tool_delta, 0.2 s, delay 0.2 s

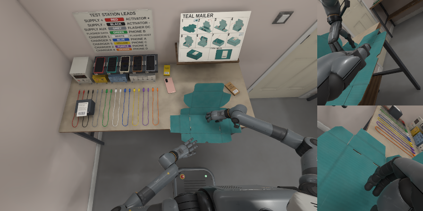R 361 1067 347, -2 100 2, -99 -2 15, 40, tips 17 19 124, 26 74 125, 6 75 124, -15 76 121. L 140 1069 124, 19 97 12, -80 23 -55, 27, tips 58 -103 74, 33 -140 100, 6 -153 102, -22 -144 97. Base. Camera 1940, -3 91 41, 100 3 0

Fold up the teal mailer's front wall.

R494501518502500495501t500500500i500500500m500500501r500500500 L574481541498498495501i500497496r500500500 B500500500
